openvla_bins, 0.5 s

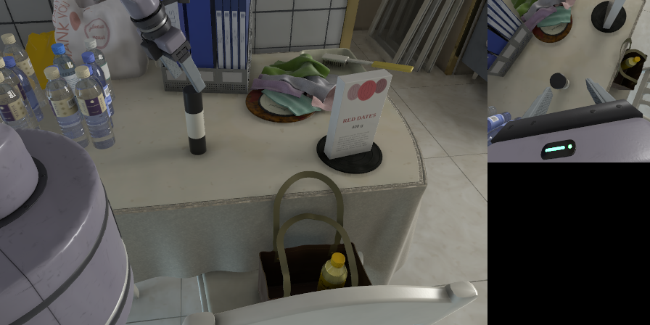R -132 -197 869, 30 51 81, 68 47 -55, 80. Camera 1450, 0 -75 -66

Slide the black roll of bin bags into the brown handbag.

114 121 136 127 121 122 185
